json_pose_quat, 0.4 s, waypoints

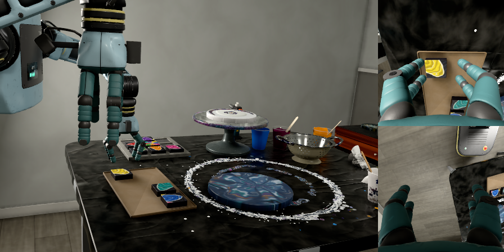R 320 -429 308, 0 0 -100, 0 100 0, 112, tips 19 -66 131, 19 66 131, -19 66 131, -19 -66 131. L 338 170 64, 0 1 -100, 96 30 0, 61, tips 19 38 131, 19 -39 131, -19 -38 131, -19 38 131. Base. Camera 365 -987 440, 15 96 -23, 99 -14 6
{"right": {"position": [0.320, -0.429, 0.308], "rotation": [0.001, 0.000, -1.000, -0.001], "gripper": 0.112, "thumb": [0.019, -0.066, 0.131], "index": [0.019, 0.066, 0.131], "middle": [-0.019, 0.066, 0.131], "ring": [-0.019, -0.066, 0.131]}, "left": {"position": [0.338, 0.170, 0.064], "rotation": [0.003, -0.593, -0.805, -0.003], "gripper": 0.061, "thumb": [0.019, 0.038, 0.131], "index": [0.019, -0.039, 0.131], "middle": [-0.019, -0.038, 0.131], "ring": [-0.019, 0.038, 0.131]}, "base": [0.000, 0.000, 0.000]}

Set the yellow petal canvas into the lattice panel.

{"right": {"position": [0.319, -0.429, 0.308]}, "left": {"position": [0.333, 0.147, 0.050], "rotation": [0.001, -0.593, -0.805, 0.000], "index": [0.019, -0.038, 0.131]}}
